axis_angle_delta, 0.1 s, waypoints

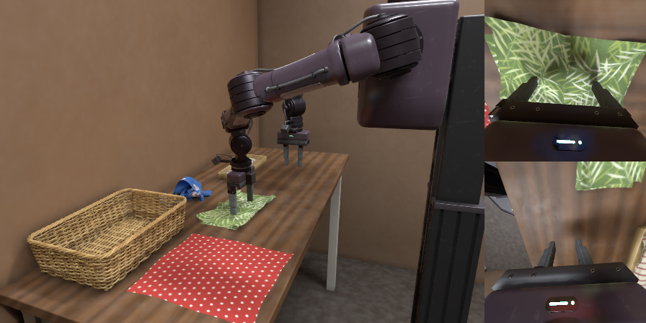R 377 -249 106, 0 0 -100, 100 -1 0, 39. L 486 -11 22, -1 0 -100, -8 -100 0, 110. Base. Camera 63 976 489, 37 -88 -29, -92 -38 -3

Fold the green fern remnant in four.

right position: 0.0 0.0 0.0
left position: 0.0 0.0 2.9; rotation: -0.26 -0.72 -0.65 0.5; gripper: 11.0
base: 0.0 -0.1 0.0
